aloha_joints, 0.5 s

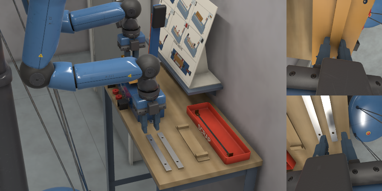R joints 18 -22 116 1 -91 82, 299 -282 74, 5 0 -100, -98 17 -5, 30. L joints -24 2 100 0 -102 -75, 413 64 109, 0 0 -100, -99 16 0, 20. Torso joints 819. Base. Camera -326 -1362 974, 41 74 -53, 88 -48 0
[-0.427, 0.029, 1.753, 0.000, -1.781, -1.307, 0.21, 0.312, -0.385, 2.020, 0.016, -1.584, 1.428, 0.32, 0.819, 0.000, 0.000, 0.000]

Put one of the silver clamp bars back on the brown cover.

[-0.427, 0.029, 1.753, 0.000, -1.781, -1.308, 0.10, 0.417, -0.311, 1.907, -0.002, -1.592, 1.323, 0.32, 0.819, 0.000, 0.000, 0.000]
